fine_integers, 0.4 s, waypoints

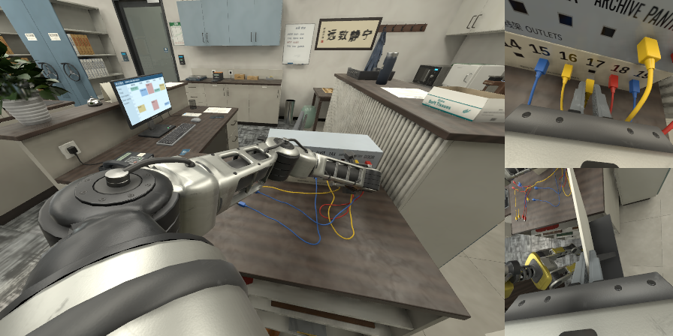R 452 -323 329, 4 58 -82, 77 -54 -35, 4. L 683 302 65, 54 54 -65, 71 -71 0, 14. Base. Head 55 35. Camera 91 72 502, 47 67 -57, 82 -57 0
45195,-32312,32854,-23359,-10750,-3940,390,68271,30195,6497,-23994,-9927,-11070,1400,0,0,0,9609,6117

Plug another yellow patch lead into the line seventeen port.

45140,-32301,33026,-23315,-10704,-3896,0,69043,31000,6494,-23933,-9873,-11122,0,-1,4,2,9604,6117
